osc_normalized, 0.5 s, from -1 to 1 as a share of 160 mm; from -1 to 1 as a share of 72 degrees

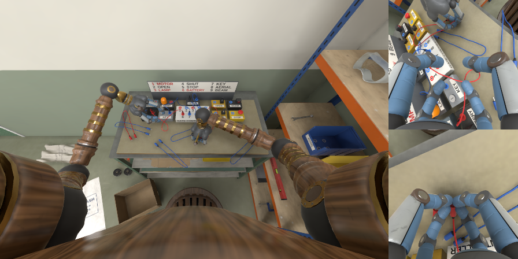R 534 -44 37, 0 0 -100, 91 42 0, 11, tips 0 -15 174, 12 0 173, 4 15 175, -16 -4 176. L 612 221 216, 0 -70 -71, -100 0 0, 58, tips 0 39 179, 39 0 179, 0 -38 179, -39 0 179. Base. Head 0 60. Camera 103 2 919, 50 0 -87, 0 -100 0

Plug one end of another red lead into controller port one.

[0.005, 0.012, 0.210, 0.034, -0.006, 0.080, 0.87, 0.000, -0.037, 0.024, 0.051, -0.001, 0.032, -0.004, 0.054, 0.033, -0.055, 0.001, 0.035, 0.000, 0.002, 0.000, 0.000, 0.000, 0.000, 0.41, 0.000, 0.000, 0.000, 0.000, 0.000, 0.000, 0.000, 0.000, 0.000, 0.000, 0.000, 0.000, 0.000, 0.000, 0.000, 0.000, 0.000]
